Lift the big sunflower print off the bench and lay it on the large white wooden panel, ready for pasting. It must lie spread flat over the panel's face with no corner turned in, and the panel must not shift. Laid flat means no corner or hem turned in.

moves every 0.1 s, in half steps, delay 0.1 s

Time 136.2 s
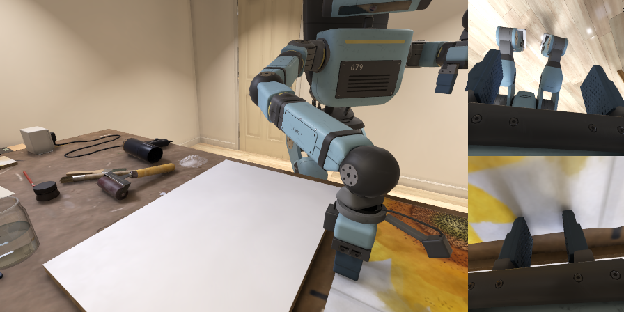C522 R549585328500600500445500416038e523519422 L653521414500600500402500480094e746496445

R500506500
R500508500
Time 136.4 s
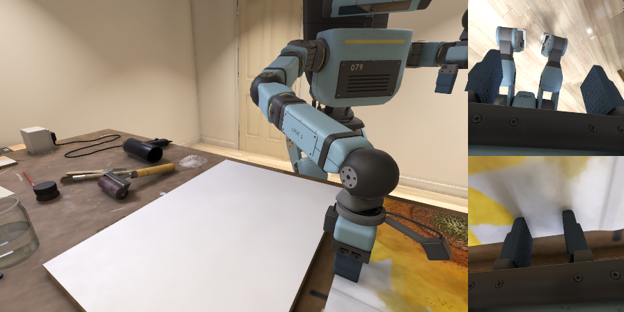C522 R549585327500600500445500416018e523519422 L653521414500600500402500480094e746496445

hold
hold
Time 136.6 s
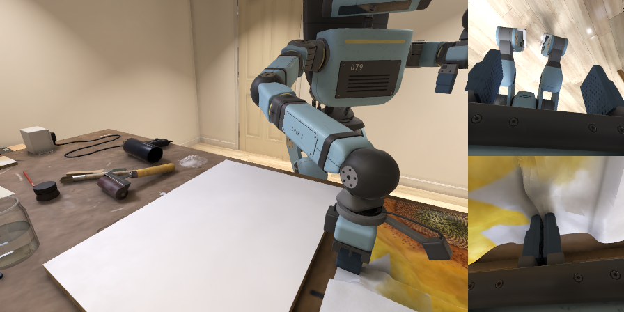C522 R549585327500600500445500416002e523519422 L653521414500600500402500480094e746496445

R498506501
hold
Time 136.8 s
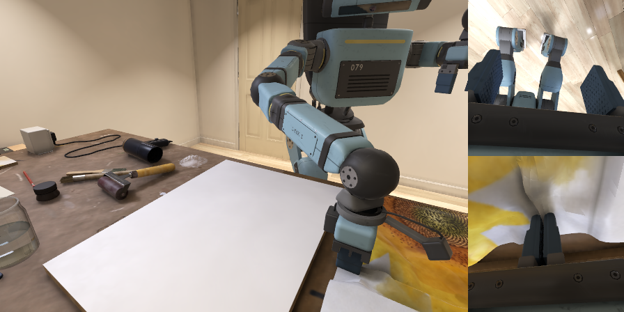C522 R549585327500600500445500416002e523519422 L653521414500600500402500480094e746496445

R498502501
R498492501501500502500
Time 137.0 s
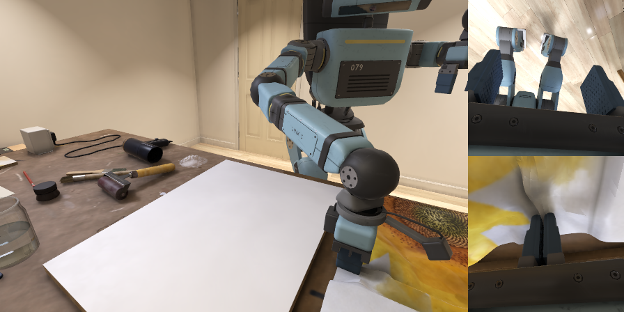C522 R549585328500600500445500416002e523519422 L653521414500600500402500480094e746496445

R498478501502500503500
R500466500503500505500
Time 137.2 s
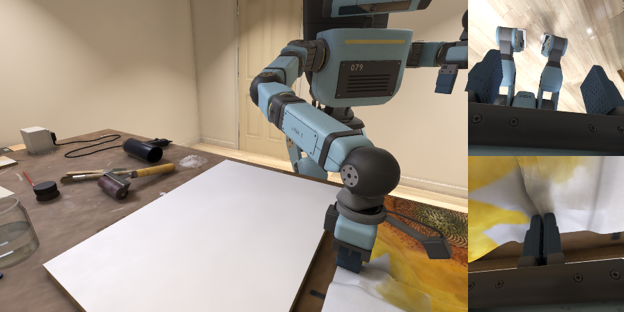C522 R549583328499600501445500416002e523518422 L653522414500600500402500480094e746496445

R500460500503500505500
R502464499504500502500
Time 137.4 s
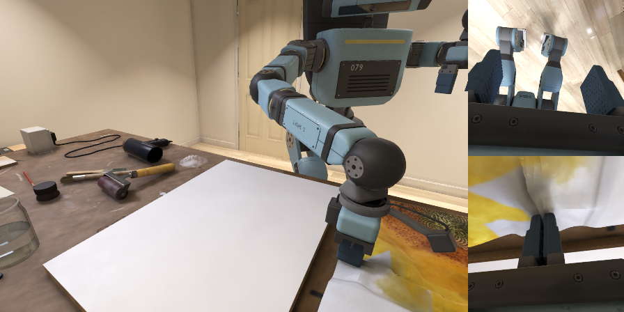C522 R549580328497600501445500416002e523517422 L653521414500600500402500480094e746496445

R500472500504500502500
hold
